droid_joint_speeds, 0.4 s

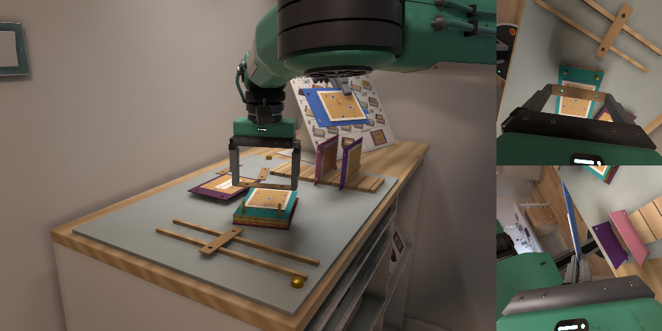R joints 95 17 -90 85 -42 88 1, 486 55 233, -63 30 -72, 67 -27 -70, 4. L joints 101 66 -110 115 90 -80 -18, 506 352 87, -1 0 -100, 91 41 -1, 104. Torso joints 640. Base. Camera 94 936 335, 59 -76 -29, -79 -61 0

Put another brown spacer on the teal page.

[0.00, 0.00, 0.00, 0.00, 0.00, 0.00, 0.00, 1.00, -0.01, 0.07, 0.00, 0.01, -0.02, 0.00, -0.07, 0.11, 0.000, 0.000, 0.000, 0.000]
